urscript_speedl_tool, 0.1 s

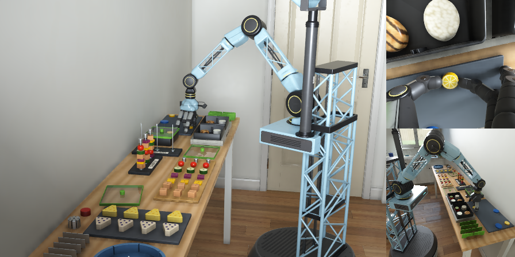R -17 794 2836, -2 100 -3, -43 -4 -90, 31, tips 0 -30 157, 30 112 166, 0 25 159, -30 112 167. Base. Camera 1688, 0 27 96, 100 0 0

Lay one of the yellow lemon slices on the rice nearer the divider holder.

speedl(in_tool([0.001, 0.003, -0.033, 0.00, 0.00, 0.00]), a=5)
rq_move(227)
set_thumb([0.000, 0.000, 0.000])
set_index([0.000, -0.023, 0.009])
set_middle([0.000, 0.000, 0.000])
set_ring([0.000, -0.018, 0.009])
set_base([0.000, 0.000, 0.00])
